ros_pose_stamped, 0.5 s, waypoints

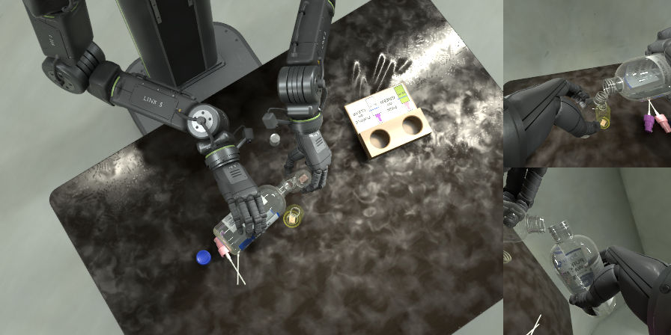R 516 -141 177, 71 -31 -63, 70 14 70, 55, tips 15 6 105, 17 72 105, 3 74 105, -11 74 102, -24 70 92. L 490 -14 135, 17 -51 -84, -97 -25 -4, 31, tips 13 -17 104, 20 -61 105, 5 -60 105, -8 -34 48, -18 -34 44. Base. Camera 662 -230 1287, -20 13 -97, 54 84 0
right_pose: {position: {x: 0.5157, y: -0.1407, z: 0.1766}, orientation: {x: 0.637, y: 0.642, z: 0.153, w: 0.399}}
right_gripper: {position: 0.0545}
right_thumb: {thumb_x: 0.0149, thumb_y: 0.0060, thumb_z: 0.1046}
right_index: {index_x: 0.0174, index_y: 0.0720, index_z: 0.1053}
right_middle: {middle_x: 0.0034, middle_y: 0.0742, middle_z: 0.1052}
right_ring: {ring_x: -0.0108, ring_y: 0.0741, ring_z: 0.1022}
right_little: {little_x: -0.0237, little_y: 0.0702, little_z: 0.0918}
left_pose: {position: {x: 0.4900, y: -0.0138, z: 0.1352}, orientation: {x: 0.755, y: -0.592, z: 0.234, w: 0.156}}
left_gripper: {position: 0.0310}
left_thumb: {thumb_x: 0.0129, thumb_y: -0.0169, thumb_z: 0.1041}
left_index: {index_x: 0.0197, index_y: -0.0605, index_z: 0.1049}
left_middle: {middle_x: 0.0054, middle_y: -0.0604, middle_z: 0.1050}
left_ring: {ring_x: -0.0081, ring_y: -0.0340, ring_z: 0.0480}
left_little: {little_x: -0.0181, little_y: -0.0340, little_z: 0.0435}
base: {forward: 0.0000, left: 0.0000, turn_left: 0.000}

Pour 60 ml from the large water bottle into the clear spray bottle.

right_pose: {position: {x: 0.5156, y: -0.1402, z: 0.1824}, orientation: {x: 0.625, y: 0.643, z: 0.141, w: 0.420}}
right_gripper: {position: 0.0397}
right_thumb: {thumb_x: 0.0155, thumb_y: 0.0400, thumb_z: 0.0975}
right_index: {index_x: 0.0168, index_y: 0.0545, index_z: 0.1035}
right_middle: {middle_x: 0.0038, middle_y: 0.0635, middle_z: 0.1041}
right_ring: {ring_x: -0.0098, ring_y: 0.0702, ring_z: 0.1020}
right_little: {little_x: -0.0235, little_y: 0.0691, little_z: 0.0920}
left_pose: {position: {x: 0.4899, y: -0.0138, z: 0.1352}, orientation: {x: 0.755, y: -0.592, z: 0.234, w: 0.156}}
left_gripper: {position: 0.0161}
left_thumb: {thumb_x: 0.0139, thumb_y: -0.0335, thumb_z: 0.1002}
left_index: {index_x: 0.0189, index_y: -0.0522, index_z: 0.1031}
left_middle: {middle_x: 0.0052, middle_y: -0.0521, middle_z: 0.1027}
left_ring: {ring_x: -0.0082, ring_y: -0.0341, ring_z: 0.0477}
left_little: {little_x: -0.0178, little_y: -0.0341, little_z: 0.0435}
base: {forward: -0.0001, left: -0.0002, turn_left: 0.000}
